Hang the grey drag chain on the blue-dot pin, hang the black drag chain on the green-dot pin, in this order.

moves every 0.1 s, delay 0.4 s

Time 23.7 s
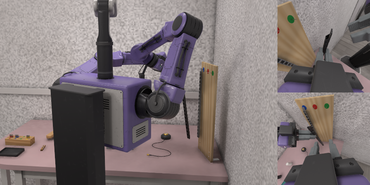C512 R538561606575557533541500409035e539502520 L551573622545549426411518457009e448545630

hold
hold
R507501503500500500494
R514501506
R522502509
R524501510e516507504
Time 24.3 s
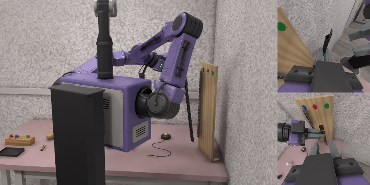C512 R538561606575557533541500409035e539502520 L554573614543549424410518460009e451543628

R524501509e517508504
R521499509
R517498507
R513498506
R508499503
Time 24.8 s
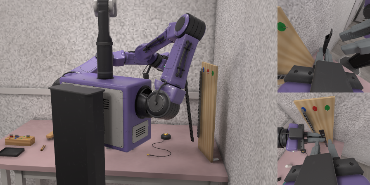C512 R543561608575557533541500409029e542503521 L554572614543549424410518460009e450543628

hold
hold
R499500500500500500471
hold
hold
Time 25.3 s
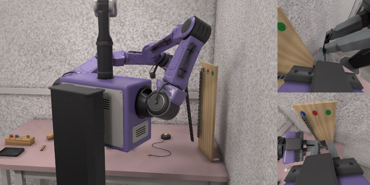C512 R552561612575557533541500409029e547505522 L554573614543549424410518460009e450543628

hold
hold
hold
L500499500500500500526
hold
hold
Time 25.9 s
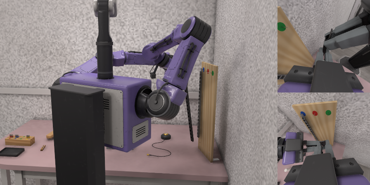C512 R552561612575557533541500409014e547505522 L554573614543549424410518460009e450543628

hold
L497498504
L493494511
L486490520
R500499500 L479488525
R505500501500502501500 L472487527
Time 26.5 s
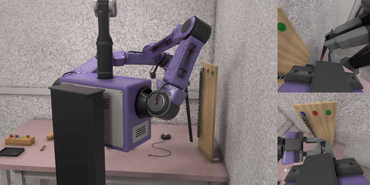C512 R552561612575557533541500409014e547505522 L554572614543549424410518460035e451543628

R514501502499505503500 L467488525
R525503504498509505500 L466490521
R535504505498512507500e512509509 L468492516
R541504506498513508500e515512511 L476495510
R544505506498513509500 L486497505
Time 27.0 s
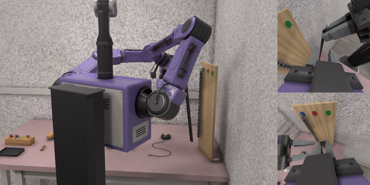C512 R553561612575558532540500408014e547506522 L546568623543549425410518460035e446542631

R542505506498512508500
R537504505498510506500
R529503504499506503500
R521502503
R513501502500501500500
